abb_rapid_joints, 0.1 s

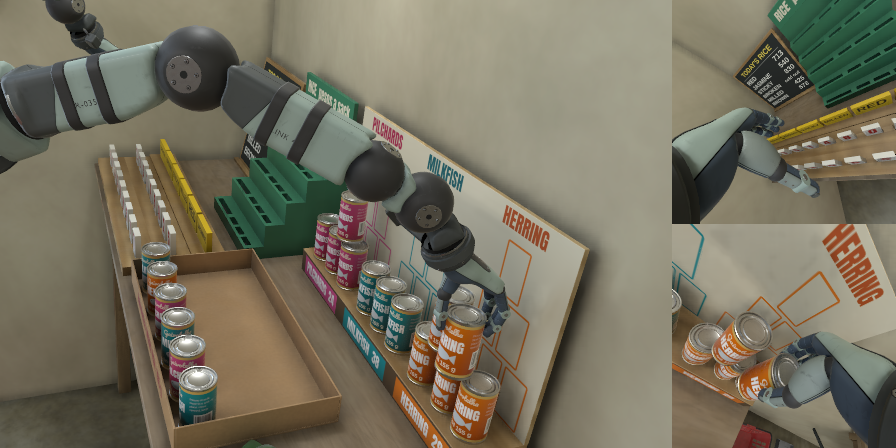R joints 136 51 -41 56 -16 -25 -10, 432 -736 220, -1 1 -100, 77 -63 -1, 45, tips 12 8 105, 17 65 105, 3 68 105, -11 63 102. L joints 144 29 42 110 48 -2 -15, 540 175 307, 0 0 -100, -100 0 0, 81, tips 13 10 103, 18 -89 104, 3 -89 105, -11 -90 102. Torso joints 778. Base. Camera -260 -990 669, 75 52 -42, 61 -79 11
T_ROB_R: MoveAbsJ [135.8,50.9,-41.2,56.1,-16.4,-25.2,-9.7], vmax, fine, tool0;
T_ROB_R: g_MoveTo 45.5;
T_ROB_R: Set_thumb [12.3,8.5,104.6];
T_ROB_R: Set_index [17.2,65.4,105.3];
T_ROB_R: Set_middle [3.0,67.7,105.0];
T_ROB_R: Set_ring [-11.0,62.7,102.0];
T_ROB_L: MoveAbsJ [144.0,29.2,41.5,109.9,47.7,-1.7,-15.2], vmax, fine, tool0;
T_ROB_L: g_MoveTo 80.6;
T_ROB_L: Set_thumb [12.6,10.3,103.3];
T_ROB_L: Set_index [17.7,-89.0,104.3];
T_ROB_L: Set_middle [3.4,-89.5,105.3];
T_ROB_L: Set_ring [-10.6,-90.1,102.1];
Set_torso [778.0];
Set_base [0.0,0.0,0.0];

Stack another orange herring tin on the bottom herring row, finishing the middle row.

T_ROB_R: MoveAbsJ [134.7,51.2,-40.1,54.6,-16.2,-25.5,-9.3], vmax, fine, tool0;
T_ROB_R: g_MoveTo 31.0;
T_ROB_R: Set_thumb [12.3,33.6,100.5];
T_ROB_R: Set_index [16.8,51.3,102.6];
T_ROB_R: Set_middle [3.4,59.6,103.3];
T_ROB_R: Set_ring [-10.5,59.5,101.4];
T_ROB_L: MoveAbsJ [144.2,29.3,41.5,110.1,47.8,-1.6,-15.1], vmax, fine, tool0;
Set_base [0.1,0.1,0.0];
